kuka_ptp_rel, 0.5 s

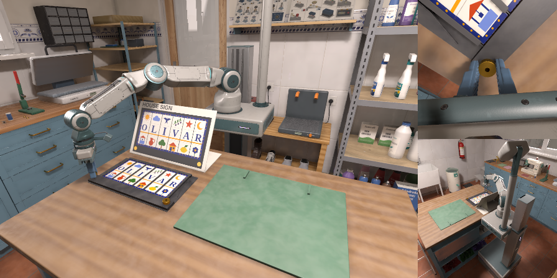R joints 39 77 36 42 -37 68 -147, 687 -327 37, 0 0 -100, 73 68 1, 23. Torso joints 603. Base. Camera 1169 424 531, -81 -40 -43, -42 90 -3

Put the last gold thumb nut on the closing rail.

PTP_REL {A1 -0.09, A2 0.52, A3 -0.15, A4 -0.18, A5 -0.05, A6 -0.38, A7 -0.03}
GRIP(0.2)
